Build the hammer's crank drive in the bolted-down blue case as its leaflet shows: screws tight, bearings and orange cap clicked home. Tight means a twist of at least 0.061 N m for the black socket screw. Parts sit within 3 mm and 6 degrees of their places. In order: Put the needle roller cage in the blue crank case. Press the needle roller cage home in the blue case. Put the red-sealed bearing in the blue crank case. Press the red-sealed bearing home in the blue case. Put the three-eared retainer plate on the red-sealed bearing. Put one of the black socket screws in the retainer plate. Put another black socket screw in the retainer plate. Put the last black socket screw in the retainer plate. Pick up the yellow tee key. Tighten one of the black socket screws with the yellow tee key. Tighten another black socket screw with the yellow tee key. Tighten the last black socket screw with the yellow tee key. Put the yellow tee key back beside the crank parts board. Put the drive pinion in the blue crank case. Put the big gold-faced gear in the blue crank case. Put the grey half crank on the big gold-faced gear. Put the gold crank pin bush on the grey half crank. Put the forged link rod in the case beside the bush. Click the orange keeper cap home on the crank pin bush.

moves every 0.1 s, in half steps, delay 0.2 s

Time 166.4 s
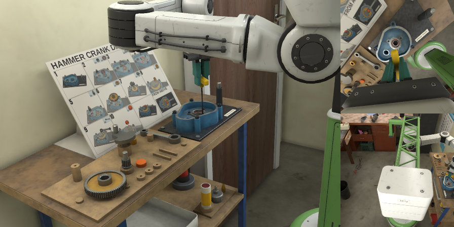C523 R519593530500600500597500525015e478533458

R500490500502516499500
R501488502500458500500e501488502
R501492502500412500500e501486502
R500500500500392500500e501492502
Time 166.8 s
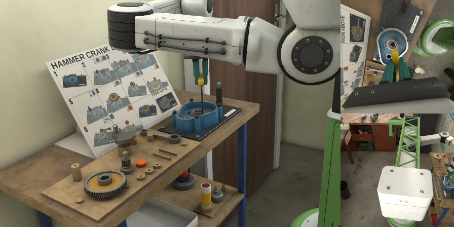C523 R518592530500600501600500493015e478534457

R499502498500390500500e500490497
R500498500500390500500
R500498500500390500500e502492503
R500498500500390500500
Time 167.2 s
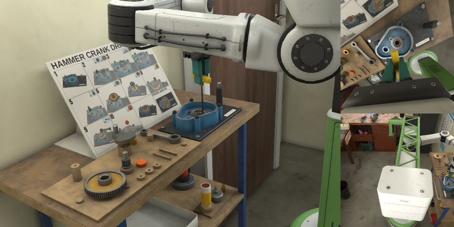C523 R518592530500600501576500565015e478531458

R500500500500390500500e502486499
R500500500500390500500
R500498500500390500500e502484499
R500498500500390500500
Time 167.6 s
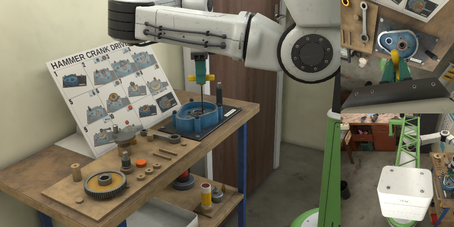C523 R518592530500600500504500600015e478529458

R502500499500390500500e502490503
R502502499500390500500e502486499
R500500500500388500500
R500498500500388500500e503488500
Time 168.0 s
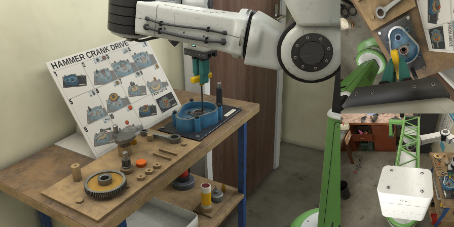C523 R518591530499600500437500578015e479527458

R500498500500390500500
R500500500500390500500e504486502
R500500500499390498500e503480498
R500498500502390499500
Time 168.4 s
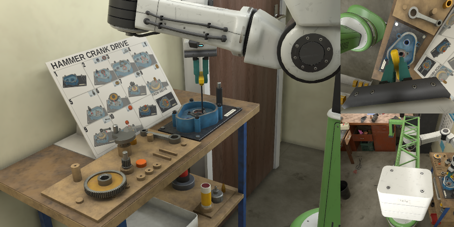C523 R519592530499600500400499496015e479524458

R500498500500388500500e502482496
R500498500500388500500
R501498502500390500500e506480501
R502500499500390500500
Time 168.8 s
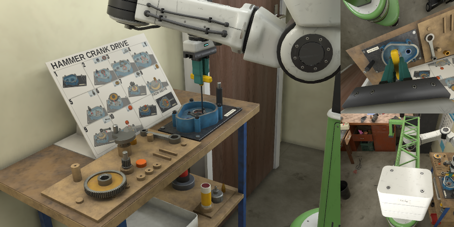C523 R518591530500600500436500424015e480520458

R500500500500390500500e506476498
R500500500500390500500
R500500500500398500500
R500502500500436500500e503486498
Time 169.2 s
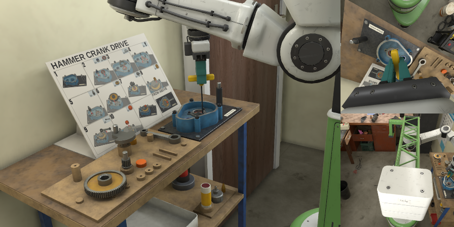C523 R518592530500600500512500401015e481516458

R500506500500476500500
R501506502
R500506500
R500504500
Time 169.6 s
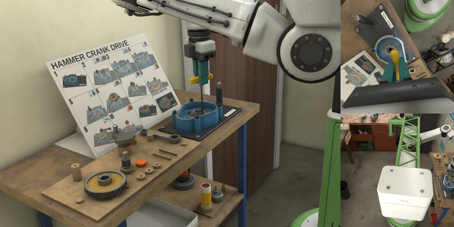C523 R518592530500600500549500413015e482513458

hold
hold
R500502500502546499500
R500502500502592499500e493518497
R500502500500608500500
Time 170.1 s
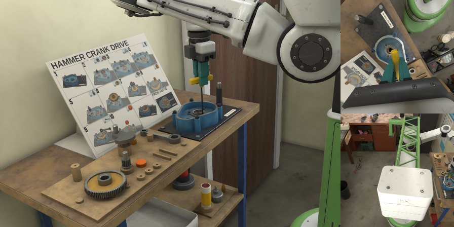C523 R518593530500600500546500411015e482514458

R500502500501610502500
R500502500502612499500e493520497
R500502500502612499500
R501502502500612500500
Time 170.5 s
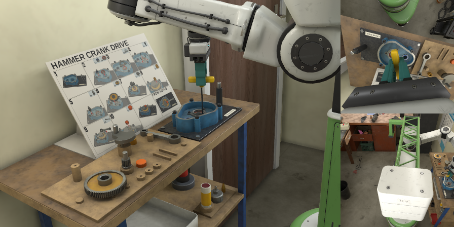C523 R519593530500600500469500405015e481518458

R501502502500612500500e496520501
R500502500500612500500
R500502500502612499500e496514498
R500502500502612499500
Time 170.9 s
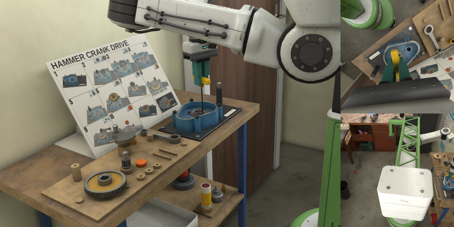C523 R519593530500600499409500459015e480522458

R500502500500612500500e496514498
R500502500500610500500
R500502500500610500500e497516500
R500502500502612499500
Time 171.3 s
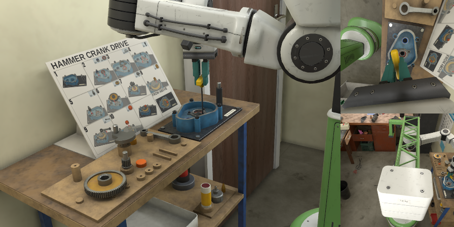C523 R518593530500600499408500540015e479525458

R500502500502612499500e498514501
R500502500500610500500
R501502502500610500500e500512503
R500502500500610500500e498508497
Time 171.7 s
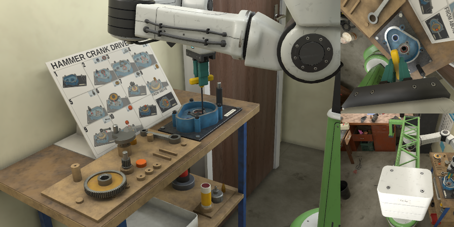C523 R518593530500600500467500594015e479528458

R500502500502612499500
R500502500502612499500e496512495
R500502500500610500500
R501502502500610500500e500510503
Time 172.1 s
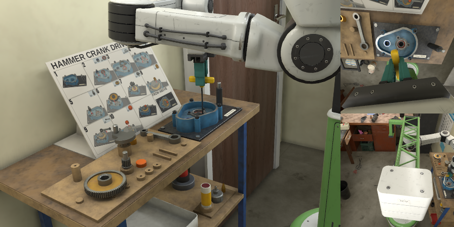C523 R518593530499600500547500588015e478530458

R500502500500610500500
R500502500502610499500e499510498
R500502500502604499500
R500496500500566500500
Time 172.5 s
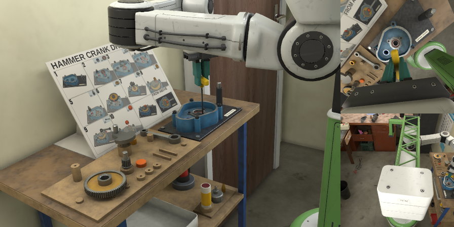C523 R519593530499600500597501526015e478532458

R500490500500516500500
R500488500500458500500e500484497
R500492500500412500500e500482497
R500498500500392500500e501492502
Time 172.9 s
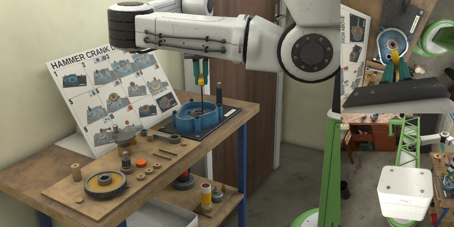C523 R519592530500600500600500493015e478534458

R500500500500390500500e502492503
R500500500500390500500
R500500500500390500500e500488497
R500498500500390500500
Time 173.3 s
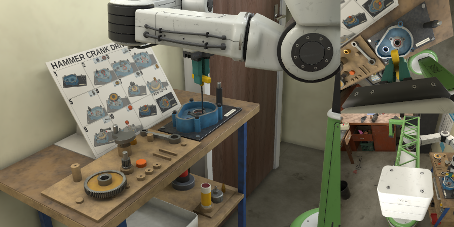C523 R518592530500600500576500565015e478531458

R500500500500390500500e502486499
R500500500500390500500
R500498500500390500500
R500498500500390500500e502486499
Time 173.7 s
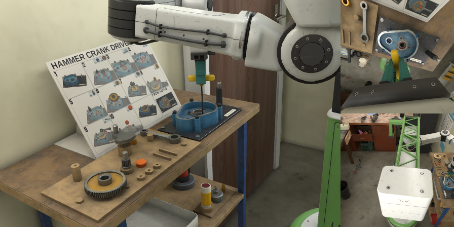C523 R518592530500600500504500600015e479528458

R500500500500390500500
R503500500500390500500e504482502
R500500500500388500500
R500498500500388500500e503486500
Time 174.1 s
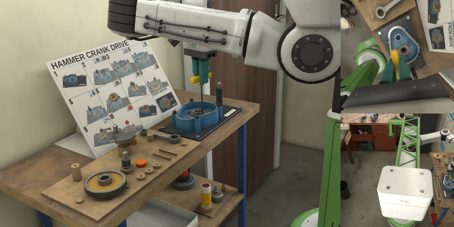C523 R518592530500600500429500571015e479526458

R500500500499390498500
R500498500500390500500e504480499
R500500500500390500500
R502498499500390500500e503480498
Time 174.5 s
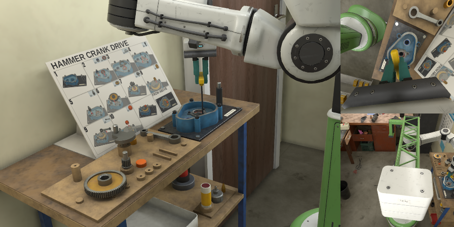C523 R518592530500600500400500496015e480523458

R500498500500390500500
R501498502500388500500e506480501
R500502500500388500500
R500500500500390500500e506476498
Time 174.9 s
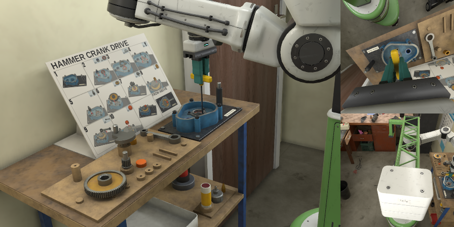C523 R518592530500600500435500424015e480519458

R502500499502390499500
R501498502500390500500e508476501
R500500500500398500500
R500502500500436500500
